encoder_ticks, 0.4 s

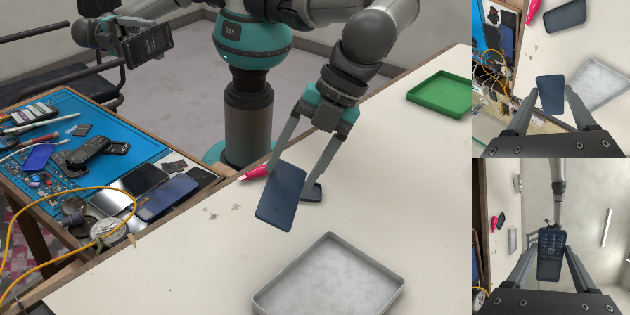R joints 55 39 -49 104 -32 44 -158, 391 61 267, -8 98 16, 3 -16 99, 55. L joints -44 116 41 59 126 -77 13, 474 467 184, 36 -21 -91, -38 85 -35, 55. Torso joints 26. Camera 912 733 606, -60 -52 -61, -65 76 0
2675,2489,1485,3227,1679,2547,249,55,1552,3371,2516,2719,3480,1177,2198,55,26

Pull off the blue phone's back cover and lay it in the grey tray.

2675,2489,1485,3226,1679,2548,248,45,1413,3455,2477,2573,3422,1258,2132,45,26
